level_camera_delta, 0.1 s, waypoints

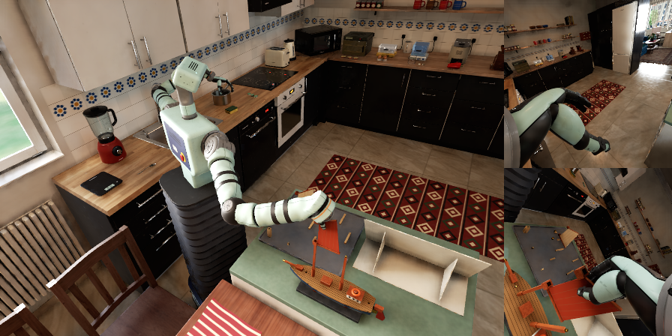R 191 770 710, 16 99 -5, 29 0 96, 0, tips 14 35 104, 18 47 106, 4 42 103. L -204 684 1768, 32 82 -47, -83 0 -56, 62, tips 13 -2 105, 20 -77 106, 5 -77 106. Base. Camera 1164, -4 58 81, 100 7 0

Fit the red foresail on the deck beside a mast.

R500504500500500500500t498515493i499493497m500493496 L500500500500500500501t500500500i500500500m500500500 B500500500
